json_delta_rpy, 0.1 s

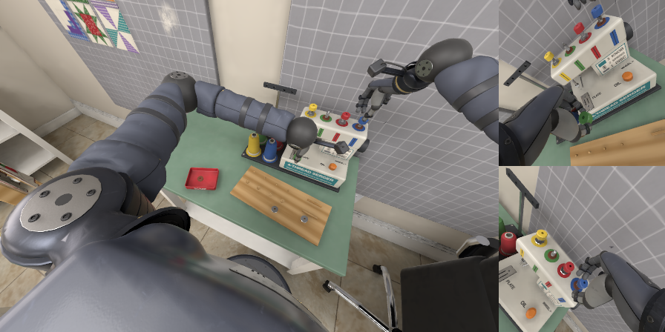R 697 -41 287, -1 0 -100, 91 41 -1, 28, tips 15 25 125, 24 68 125, 6 68 125, -10 40 66, -21 39 60. L 528 87 161, 0 0 -100, -99 -14 0, 12, tips 16 -27 124, 16 -62 126, 7 -45 63, -10 -43 56, -22 -42 51. Base. Head 32 54. Camera 112 38 629, 50 30 -81, 52 -85 0

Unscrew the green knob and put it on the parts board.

{"right": {"position": {"x": 5.3, "y": 23.2, "z": -0.7}, "grip": 0.29}, "left": {"position": {"x": -13.1, "y": 1.9, "z": -18.1}, "grip": 0.00}}
